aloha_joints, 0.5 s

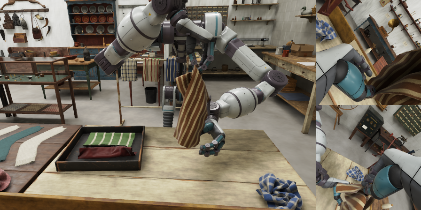R joints 88 20 -49 91 78 -86 -22, 728 70 1252, 14 0 -99, 17 99 2, 0, tips 20 49 153, 32 62 155, 5 62 154. L joints 59 42 -74 103 156 51 3, 794 81 969, 71 -69 -14, -67 -72 20, 26, tips 21 -35 153, 30 -81 154, 6 -81 155. Torso joints 533. Base. Camera 1499 11 1402, -93 -11 -36, -11 99 -2
[1.035, 0.736, -1.287, 1.805, 2.719, 0.889, 0.056, 0.22, 0.021, -0.035, 0.153, 0.030, -0.081, 0.154, 0.006, -0.081, 0.155, 1.531, 0.348, -0.848, 1.585, 1.369, -1.495, -0.381, 0.00, 0.020, 0.049, 0.153, 0.032, 0.062, 0.155, 0.005, 0.062, 0.154, 0.533, 0.000, 0.000, 0.000]

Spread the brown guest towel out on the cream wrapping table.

[1.052, 0.711, -1.301, 1.774, 2.722, 0.891, 0.060, 0.21, 0.021, -0.035, 0.153, 0.030, -0.081, 0.155, 0.006, -0.081, 0.155, 1.530, 0.348, -0.848, 1.585, 1.369, -1.495, -0.381, 0.00, 0.024, 0.075, 0.144, 0.029, 0.045, 0.148, 0.006, 0.053, 0.150, 0.533, 0.000, 0.000, 0.000]
